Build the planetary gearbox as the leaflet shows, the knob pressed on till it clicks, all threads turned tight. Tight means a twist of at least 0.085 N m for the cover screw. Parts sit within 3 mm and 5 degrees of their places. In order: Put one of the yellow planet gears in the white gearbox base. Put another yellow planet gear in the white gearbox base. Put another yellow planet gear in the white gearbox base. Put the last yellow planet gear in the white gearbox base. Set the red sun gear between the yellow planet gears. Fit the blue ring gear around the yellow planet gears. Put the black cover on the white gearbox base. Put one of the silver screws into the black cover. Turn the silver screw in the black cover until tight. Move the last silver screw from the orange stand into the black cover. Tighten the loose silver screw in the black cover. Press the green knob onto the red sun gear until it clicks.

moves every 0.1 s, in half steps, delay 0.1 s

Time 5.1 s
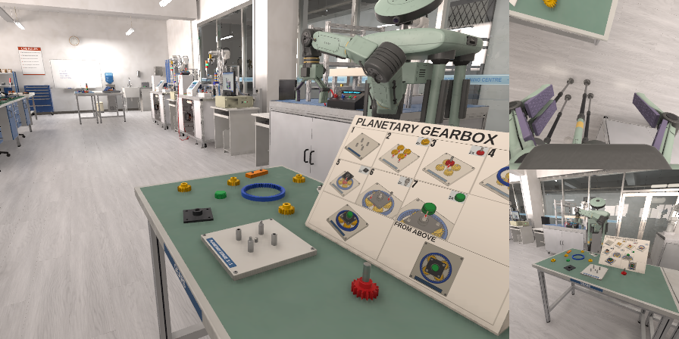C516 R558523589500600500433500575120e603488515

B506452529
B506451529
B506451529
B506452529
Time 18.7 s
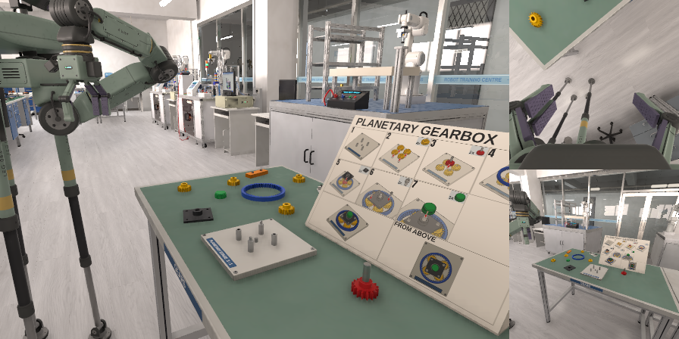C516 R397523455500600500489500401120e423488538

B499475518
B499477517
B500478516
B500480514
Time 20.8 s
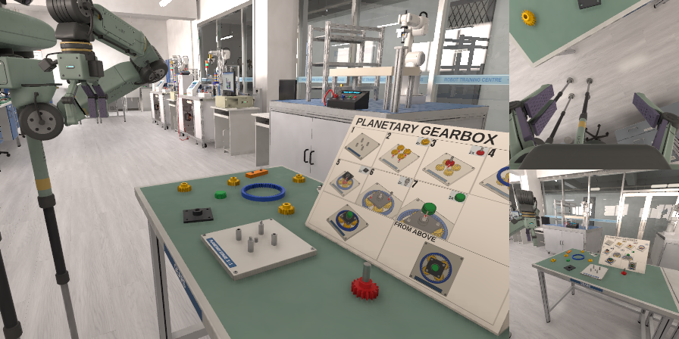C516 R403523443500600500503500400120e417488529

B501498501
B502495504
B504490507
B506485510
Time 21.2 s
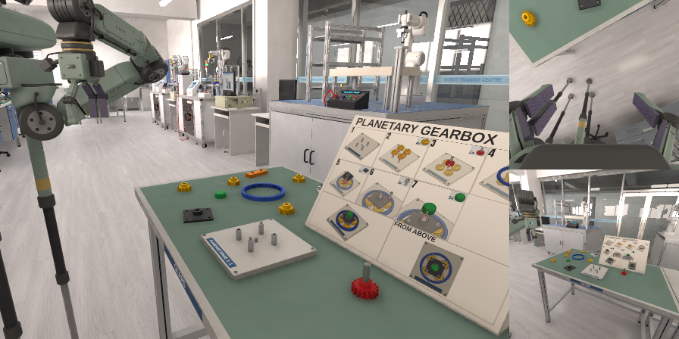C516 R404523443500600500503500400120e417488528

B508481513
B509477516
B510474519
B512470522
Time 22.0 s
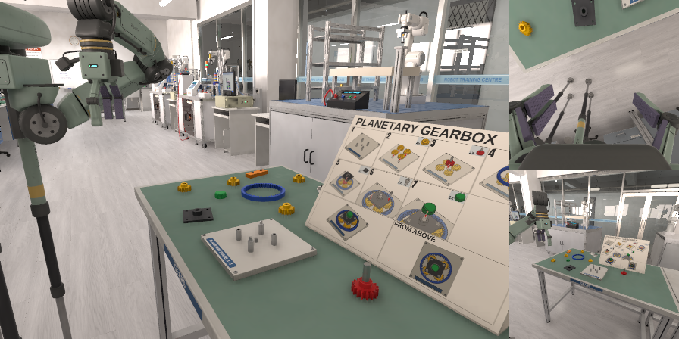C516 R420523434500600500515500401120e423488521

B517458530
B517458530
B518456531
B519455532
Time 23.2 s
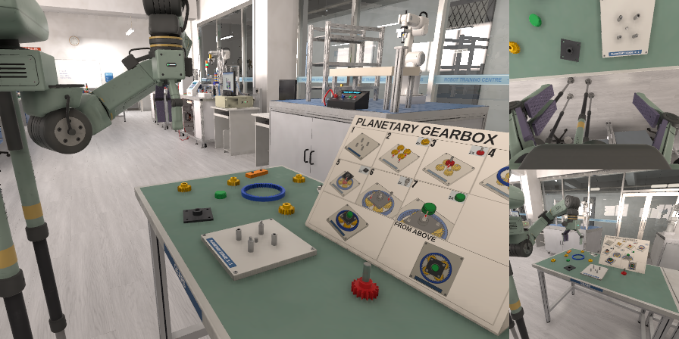C516 R460523421500600500540500408120e440488506

B512471521
B510475518
B509478516
B507482513
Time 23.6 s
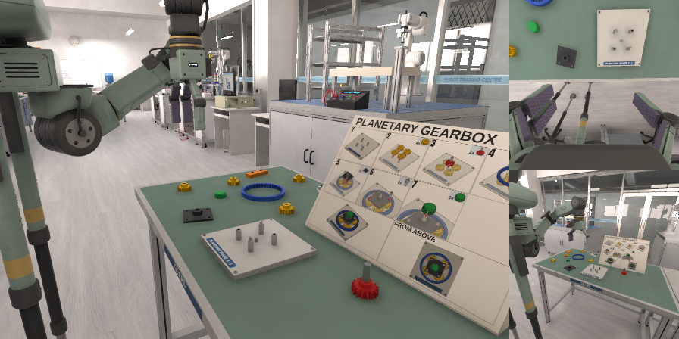C516 R469523420500600500546500411120e444488503

B506486510
B503491506
B502495504
hold
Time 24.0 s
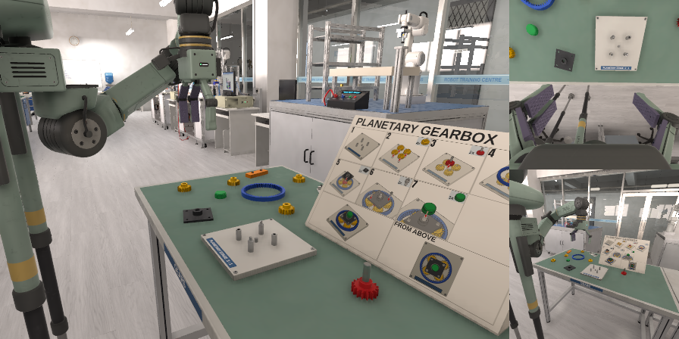C516 R473523419500600500548500412120e446488502

hold
hold
hold
hold
R514510509500500500460
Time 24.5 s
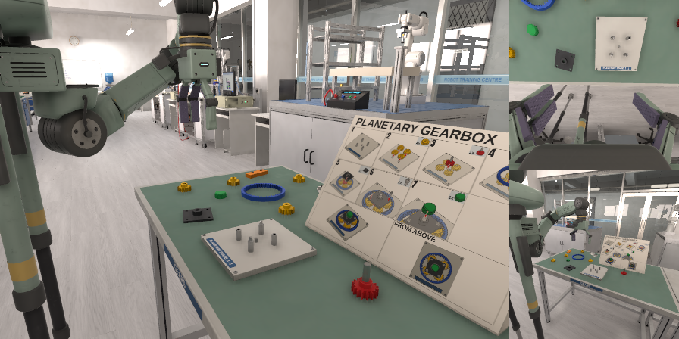C516 R474523420500600500548500412120e446488502

R528522521500500500460
R547538535500500500460
R564550545500500500460
R576560554500500500460
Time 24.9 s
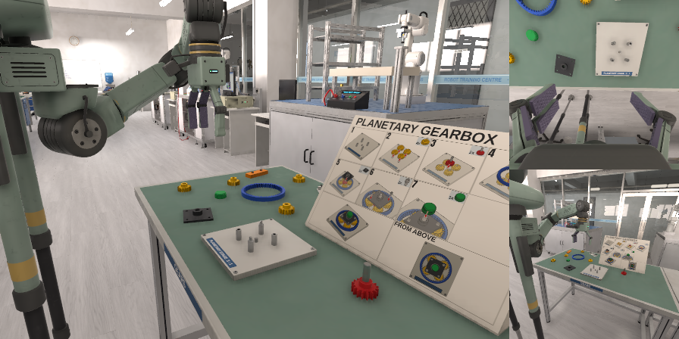C516 R479527424500600500548500412111e447492504

R579562557500500500460
R581564557500500498460e494530517
R583566558500500498460e487508513
R583564560500500498467e496512507
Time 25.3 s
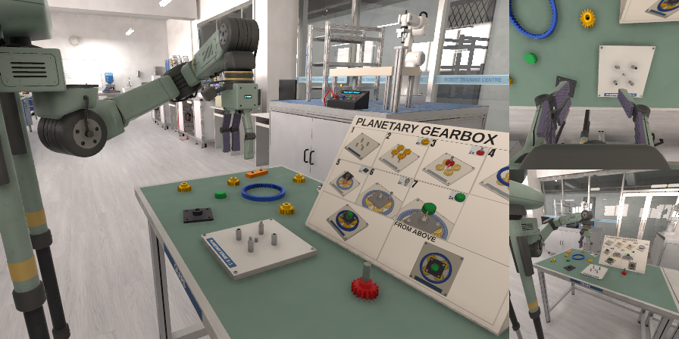C516 R496541435499600500548500412075e447502508

R583564560
R583566560
R581570557
R568572546
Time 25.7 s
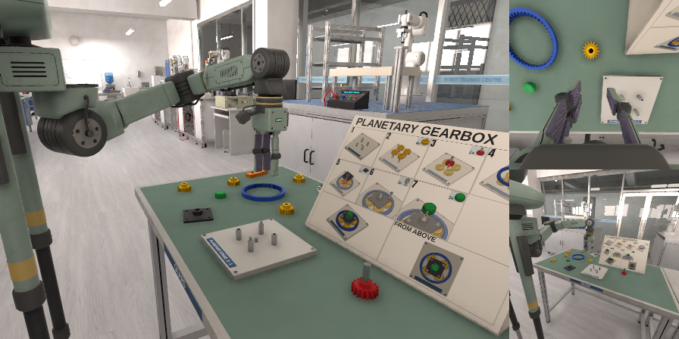C516 R513555448499600499548500412042e448507509

R549574536
R527558518
R511542507
R504522501
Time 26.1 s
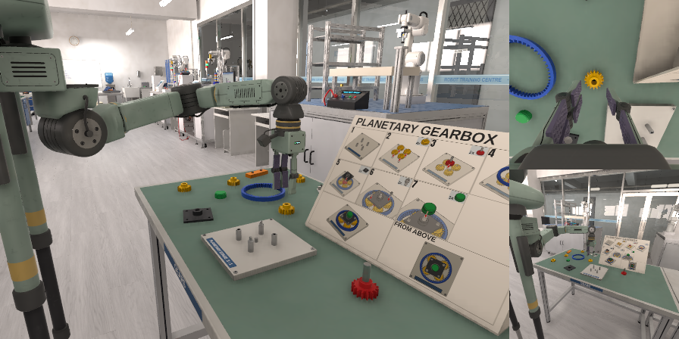C516 R524569456499600500548500412042e451515509

hold
hold
hold
R500516500
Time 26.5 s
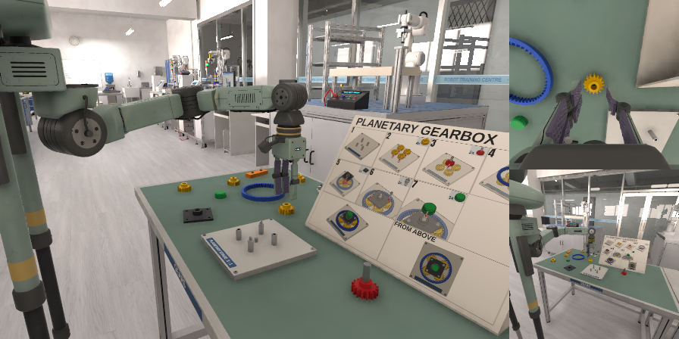C516 R524572456500600500548500412042e451517509

R500532500
R498536500
R500528500
R500516500
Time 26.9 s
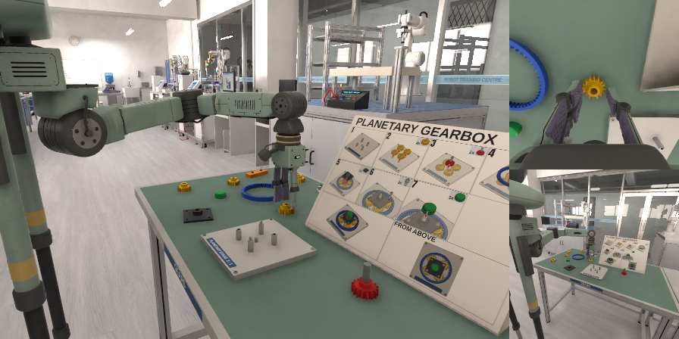C516 R524578456500600500548500412042e451519510

hold
hold
R500500500500500500470
hold
hold
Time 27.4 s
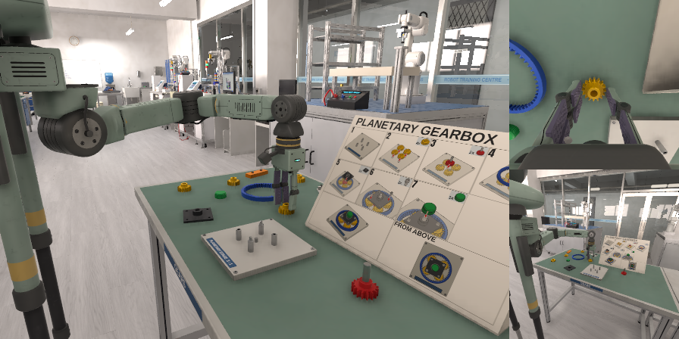C516 R524579456500600500548500412042e451520510

hold
hold
hold
hold
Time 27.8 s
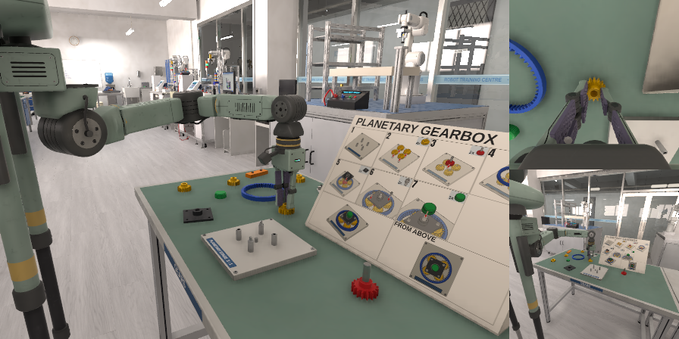C516 R524579456500600500548500412021e451520510

hold
hold
hold
hold
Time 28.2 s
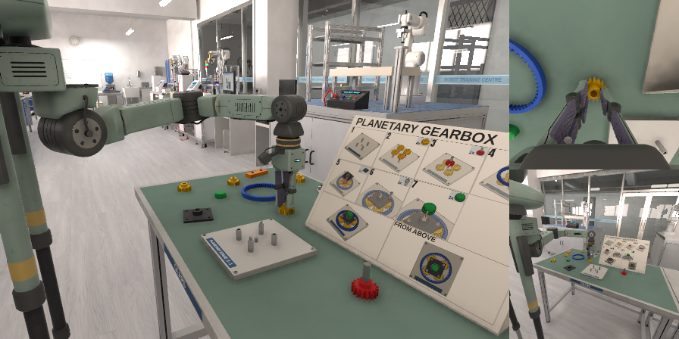C516 R524579456500600500548500412020e451520510

hold
R500480500
R500460500
R500442500
R497436495500504500500
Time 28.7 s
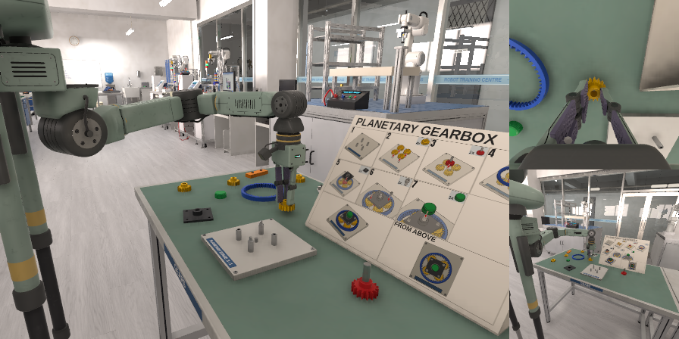C516 R524575456500600500548500412020e451518510

R490432479500506500500
R481436459500508500500
R466458431500510500500
R455480408500510500500
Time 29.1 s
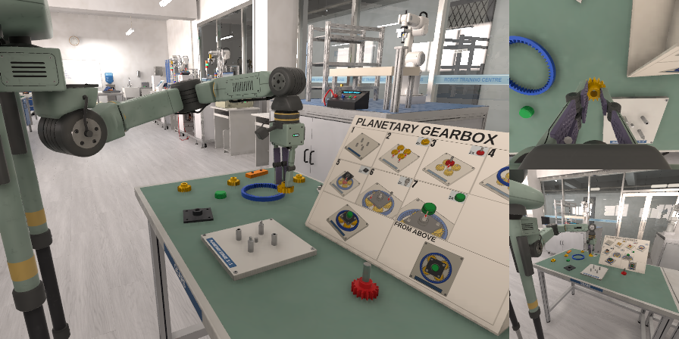C516 R522561451500600500544500410020e452511508

R450496396500510502500
R448502394500512502500
R451514401500512500500
R459524417500508500500
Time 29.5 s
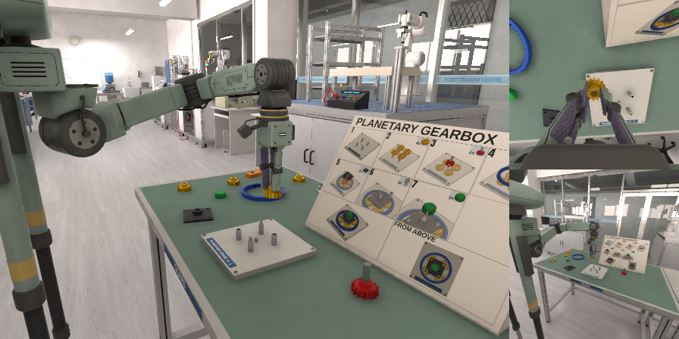C516 R512559431500600500537500407020e457508502

R477532450498504502500
R489534477498504502500
R497522495
R500508500
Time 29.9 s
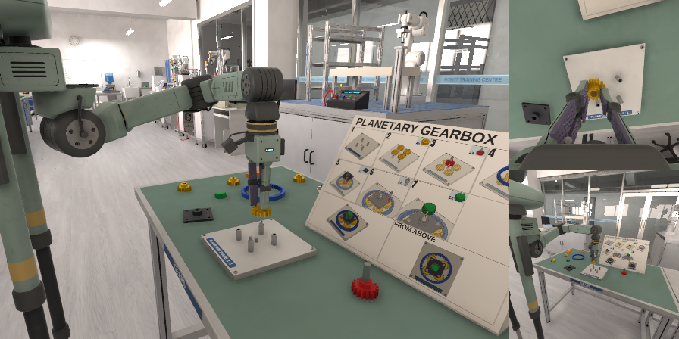C516 R506565418500600500533500406020e462510497

hold
hold
R500502500500498500500
R498506500
R498516498500498500500
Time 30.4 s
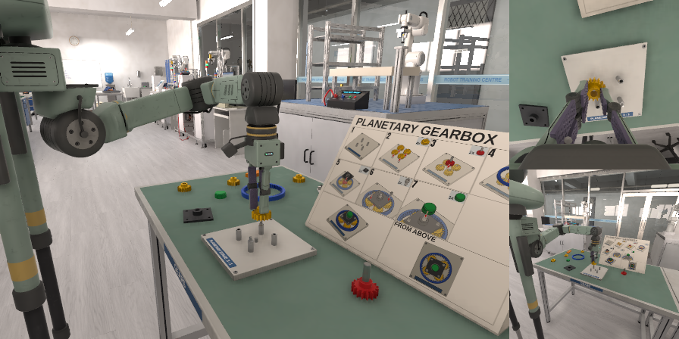C516 R506566418500600500533500406020e462510498

R500526500
R500530500
R500532500
R500530500
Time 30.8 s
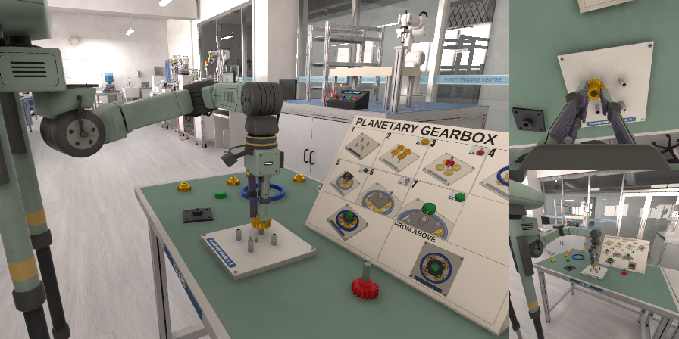C516 R505572418500600500534500406020e463513498

R500528500
R500516500
hold
hold
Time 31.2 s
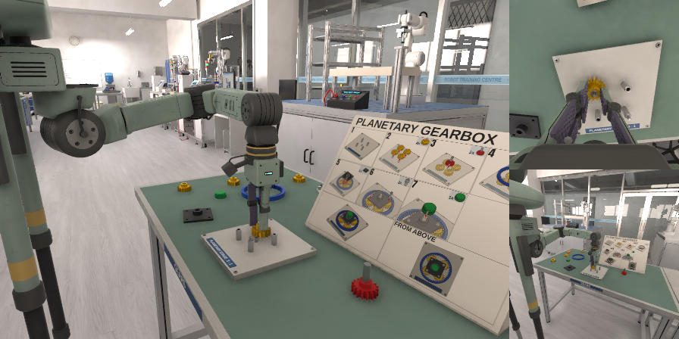C516 R505576418500600500534500406020e463515498

R500502500500500500514
hold
hold
hold
hold
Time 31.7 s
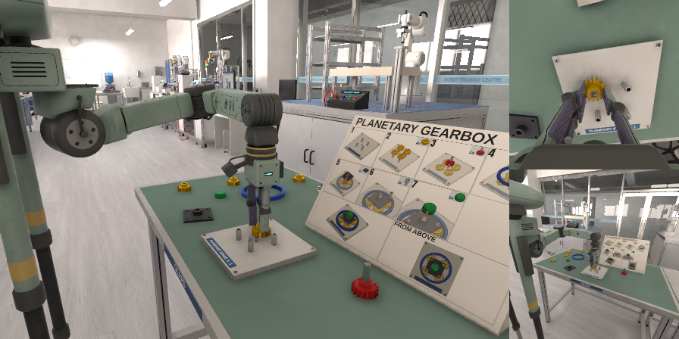C516 R505577418500600500534500406034e463515498

hold
R500490500
R500472500
R499452506
R496438516
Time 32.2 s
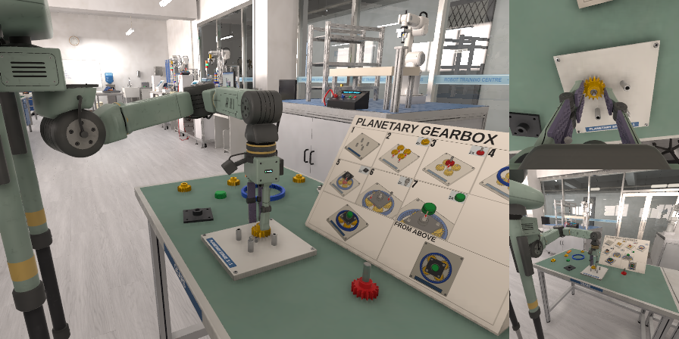C516 R506574418500600500534500406034e463514498

R492446543
R484466578
R476486605500500500508
R474496613
